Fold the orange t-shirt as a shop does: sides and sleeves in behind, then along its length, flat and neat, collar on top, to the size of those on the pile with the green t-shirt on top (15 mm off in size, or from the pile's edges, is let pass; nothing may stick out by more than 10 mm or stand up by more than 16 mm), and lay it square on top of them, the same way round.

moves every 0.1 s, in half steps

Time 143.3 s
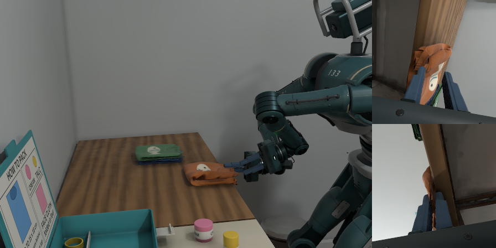C514 R532645636401497487497600499007e585604705 L547636607407535487465406496029e561572565

L485462494505500476500
L483464494505500474500
L481468493504500472500
L479476494502500471500
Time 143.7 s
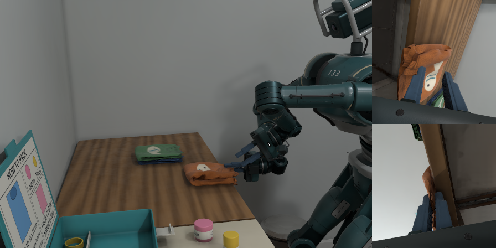C514 R532645636401497487497600499007e585604705 L543628606416553489447415493029e560562554

L476482495504500472500
L472488494504500472500
L466488494505500470500e505476451
L462490494505500470500e506480460
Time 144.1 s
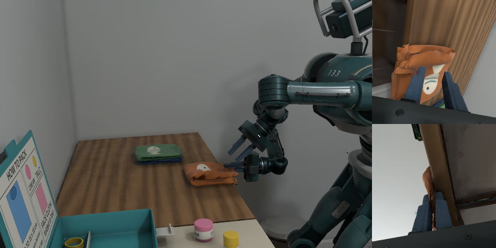C514 R532645636401497487497600499007e585604705 L537625605430571490430429491029e560556543

L459490495505500470500e506484460
L457492495505500470500e506494468
L457494495505500470500e505496476
L457496495505500470500
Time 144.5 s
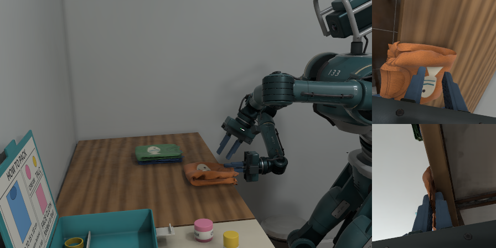C514 R532645636401497487497600499007e585604705 L528624604448585493416448488029e561554536

L459498495504500472500
L463500497503502474500
L465502498503502474500
L467506496503500474500
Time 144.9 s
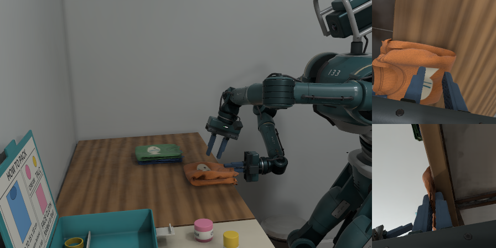C514 R532645636401497487497600499007e585604705 L520623603467594496406467488029e561556535

L469512497505500476500
L471516498504500478500
L474518497503500480500
L475522497501500479500
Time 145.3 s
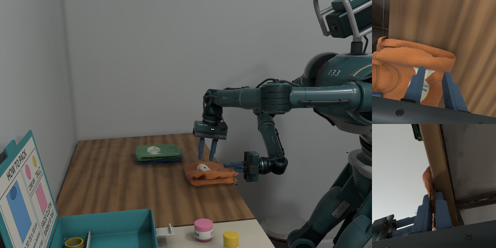C514 R532645636401497487497600499007e585604705 L513627602484599498402484487029e560561539

L475522497503500482500
L475522499503500482500
L477522498502500484500
L487514500502500490500
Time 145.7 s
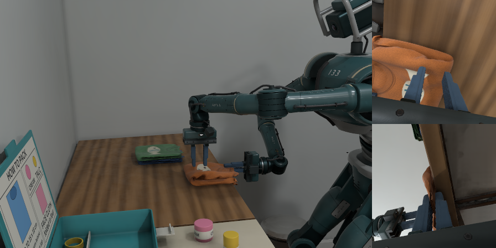C514 R532645636401497487497600499007e585604705 L508631602499600500401499487029e560566547

hold
hold
hold
hold
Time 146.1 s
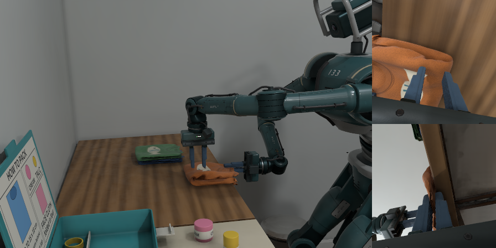C514 R532645636401497487497600499007e585604705 L508632602500600500401500487029e560567548

L500504500
L501510498
L503512499
L503512499
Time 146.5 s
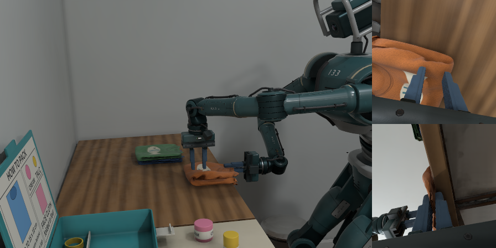C514 R532645636401497487497600499007e585604705 L508634602500600500401500487029e560567548

L503512499
L501512498
L500512500
L502512501
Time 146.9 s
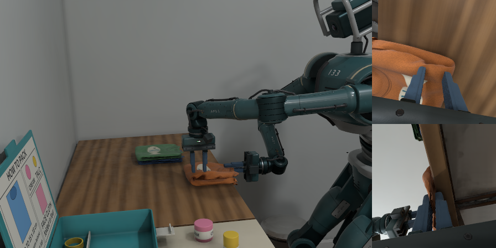C514 R532645636401497487497600499007e585604705 L508637601500600500401500487029e560569548

L503512499
L501510498
L501510498
L502512501
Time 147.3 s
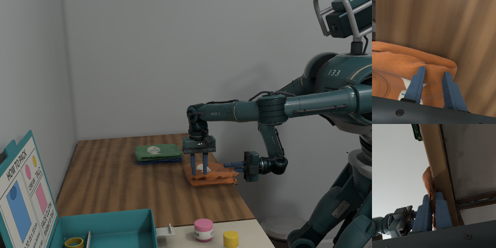C514 R532645636401497487497600499007e585604705 L508639601500600500401500487029e560570548

L501512498
L501512498e500500500
L501512498e500498500
L502510501
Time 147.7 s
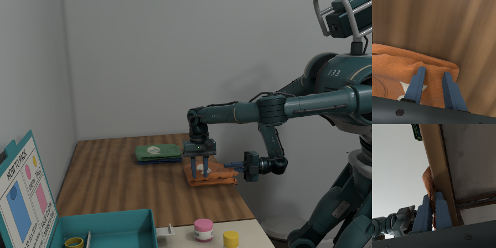C514 R532645636401497487497600499007e585604705 L509641601500600500401500487029e560571548

L500510500
L500512500
L501514498
L501512498
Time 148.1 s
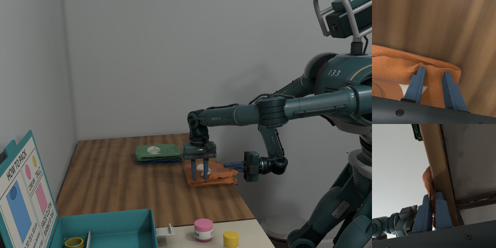C514 R532645636401497487497600499007e585604705 L509644601500600500401500487029e560572548

L501512498
hold
L500506500
hold
hold
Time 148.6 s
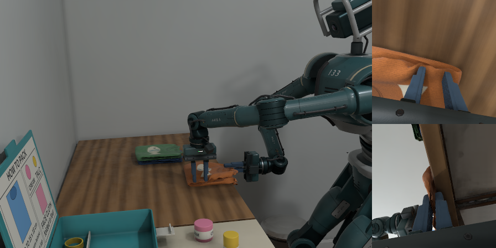C514 R532645636401497487497600499007e585604705 L509645601500600500401500487029e560573548

hold
hold
L502488501
L503474499
L503466499
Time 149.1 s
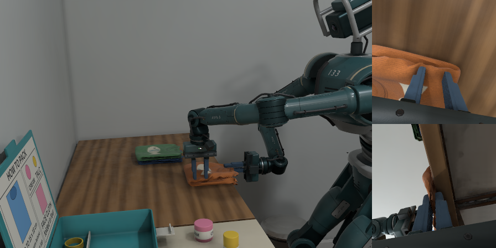C514 R532645636401497487497600499007e585604705 L509641600500600500401500487029e560571547

L506466502
L518468504
L528472504
L540480506
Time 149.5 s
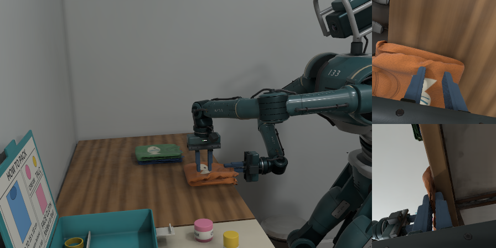C514 R532645636401497486497600499007e585604705 L514635601500600500401500487029e560568544

L544486508e502480477
L541496509e503484482
L538506508e500496489
Re496502500 L534514506e502506490
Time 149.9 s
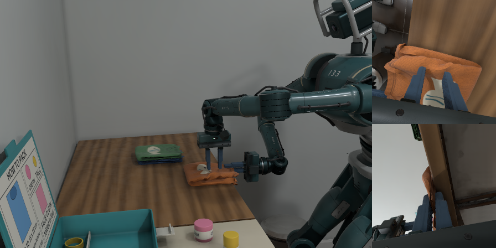C514 R532646636401497487497600499007e585604705 L522635603500600500401500487029e560565540

R500498500 L526512503
L516506502
hold
hold
L500500500
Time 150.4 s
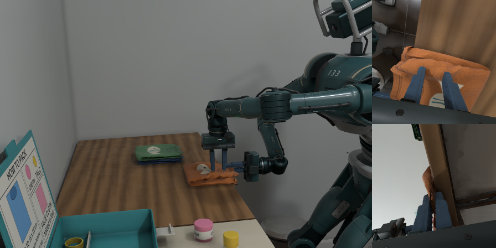C514 R532645636401497487497600499007e584604705 L525636604500600500401500487029e561566538

hold
L500506500
L500510500
L501512498
L501512498
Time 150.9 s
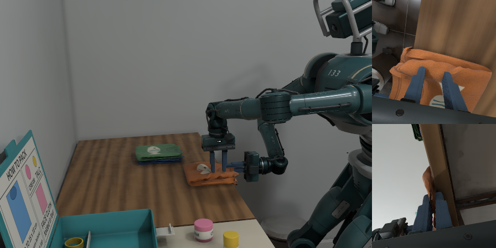C514 R532645636401497487497600499007e584604705 L525638603500600500401500487029e561567538

L500512500
L500510500
L500510500
L500512500
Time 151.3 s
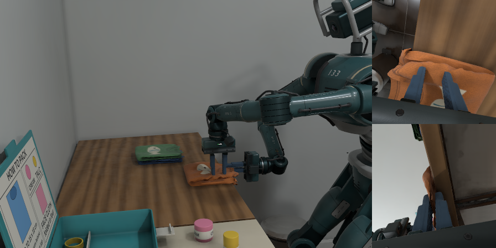C514 R532645636401497487497600499007e584604705 L526640603500600500401500487029e561568539

L502512501
L503512499
L501512498
L501512498
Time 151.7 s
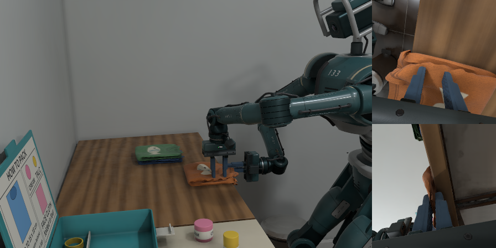C514 R532645636401497487497600499007e584604705 L526643603500600500401500487029e561570539

L500512500
L500512500
L500510500
hold
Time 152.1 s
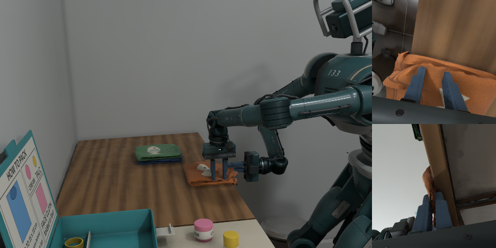C514 R532645636401497487497600499007e584604705 L526645603500600500401500487029e561571539

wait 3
L501500498
L500482500
L499464502500500500503
L493458506
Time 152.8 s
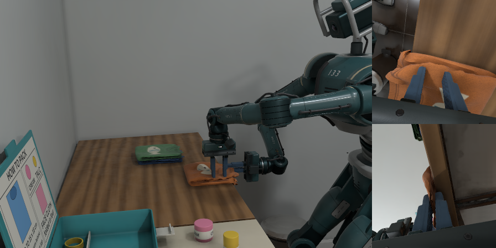C514 R532645636401497487497600499007e584604705 L526641603500600500401500487031e561569538

L489462513504500501504
L477466532515500501500
L462468550523500502505
L456478561525500503500e497504531
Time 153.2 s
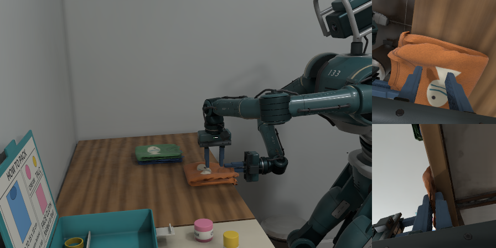C514 R532645636401497487497600499007e584604705 L521633610499600510401500487040e560568541

L457490565524500505503e495508541
L457496565522500504500
L459500564520500503500
L464504557516500502500
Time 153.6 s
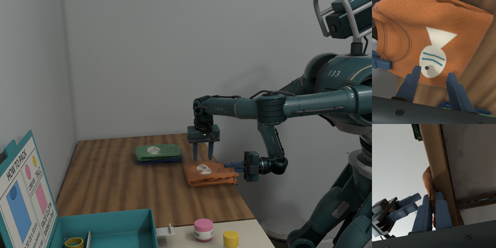C514 R532645636401497487497600499007e584604705 L511632624497597526401500487043e560571551

L472506547514500503500
L480514535509500503500
L488522526508500503503
L494518515
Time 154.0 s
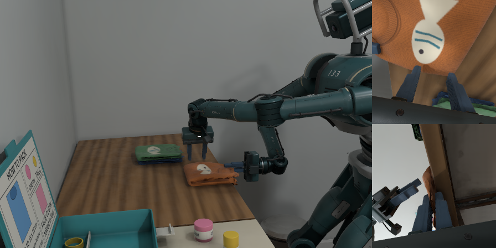C514 R532645636401497487497600499007e584604705 L507635632496594533401500487044e561575559

hold
hold
hold
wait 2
L500502500
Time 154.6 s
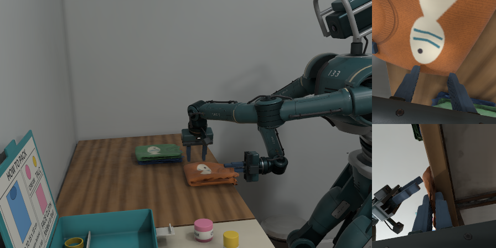C514 R532645636401497487497600499007e584604705 L507636632495594534401500487046e561575560

L503506499
L504510500
L504512500
L503512499
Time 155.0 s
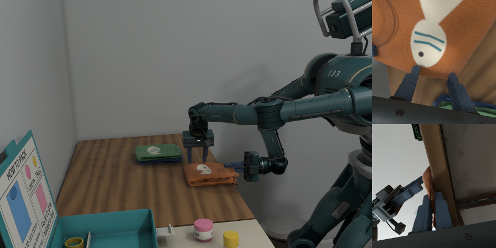C514 R532645636401497487497600499007e584604705 L507638632495594534401500487046e561576559

L503510499
L501510498
L500512500
L500512500
